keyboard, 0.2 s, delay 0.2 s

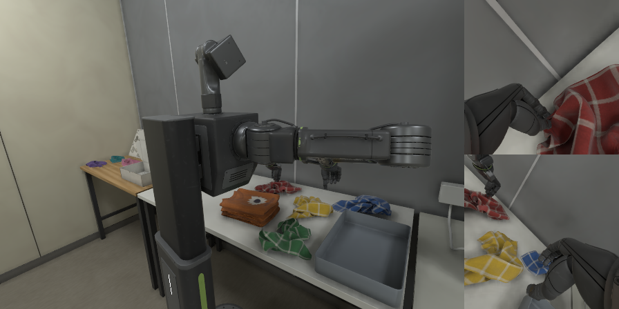R 372 374 857, 5 100 7, 58 -9 81, 44, tips 13 11 104, 18 68 105, 3 68 105, -11 68 102, -23 70 92. L 249 513 1279, 2 100 2, -64 3 -77, 0, tips 12 -28 105, 18 -40 105, 3 -40 106, -11 -38 102, -24 -40 92. Base. Camera 547, -2 25 97, 100 6 0

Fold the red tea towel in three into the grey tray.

L> a1 r4 s1
